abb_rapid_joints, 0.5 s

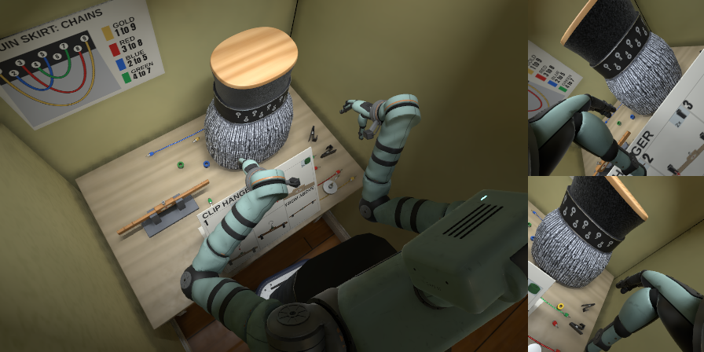R joints 37 -11 16 127 57 -163 58, 451 -214 1077, 0 0 -100, 100 0 0, 81, tips 13 -10 103, 18 89 104, 3 89 105. L joints 39 31 -32 128 77 -140 108, 429 127 1031, 0 0 -100, -100 0 0, 81, tips 13 10 103, 18 -89 104, 3 -90 105. Torso joints 327. Base. Camera 112 330 1890, 33 -26 -91, -45 -89 9
T_ROB_R: MoveAbsJ [37.2,-11.5,16.3,126.8,57.4,-162.6,58.1], vmax, fine, tool0;
T_ROB_R: g_MoveTo 80.6;
T_ROB_R: Set_thumb [12.6,-10.2,103.3];
T_ROB_R: Set_index [17.8,89.0,104.3];
T_ROB_R: Set_middle [3.4,89.4,105.3];
T_ROB_L: MoveAbsJ [38.6,31.0,-31.6,127.5,76.6,-140.1,107.8], vmax, fine, tool0;
T_ROB_L: g_MoveTo 80.6;
T_ROB_L: Set_thumb [12.7,10.3,103.3];
T_ROB_L: Set_index [17.8,-89.0,104.3];
T_ROB_L: Set_middle [3.4,-89.5,105.2];
Set_torso [326.6];
Set_base [0.0,0.0,0.0];

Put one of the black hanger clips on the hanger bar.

T_ROB_R: MoveAbsJ [29.3,2.1,7.0,123.6,61.7,-148.8,61.4], vmax, fine, tool0;
T_ROB_R: Set_thumb [12.6,-7.3,104.3];
T_ROB_R: Set_index [17.8,87.0,105.3];
T_ROB_R: Set_middle [3.4,88.5,105.3];
T_ROB_L: MoveAbsJ [38.7,31.0,-31.6,127.5,76.9,-140.3,108.0], vmax, fine, tool0;
